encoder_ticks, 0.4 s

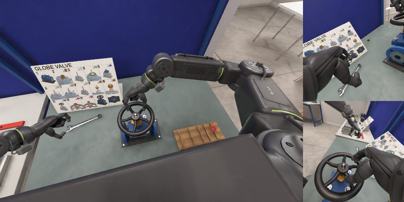R joints 69 42 -77 121 98 -58 6, 347 -2 259, -41 12 -90, 29 96 0, 51, tips 12 7 104, 19 71 106, 5 71 105, -9 34 56, -18 33 49. L joints -56 67 36 127 93 -35 -6, 359 303 190, 0 -40 -92, -93 33 -14, 25, tips 13 -13 90, 13 -66 91, 6 -36 62, -8 -33 56, -18 -33 50. Torso joints 812. Base. Head -13 58. Camera 120 -14 667, 51 -12 -85, -23 -97 0
2828,2528,1174,3420,3158,1388,2113,51,12,7,104,19,71,106,5,71,105,-9,34,56,-18,33,49,1407,2816,2456,3496,3107,1647,1974,25,13,-13,90,13,-66,91,6,-36,62,-8,-33,56,-18,-33,50,812,0,0,2048,1897,2709

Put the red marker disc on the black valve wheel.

2831,2527,1177,3418,3162,1385,2113,51,12,5,105,19,74,106,5,66,104,-9,34,56,-18,33,49,1407,2816,2457,3497,3107,1646,1974,26,13,-13,90,13,-67,92,6,-36,62,-8,-33,56,-18,-33,49,812,0,0,2048,1898,2708
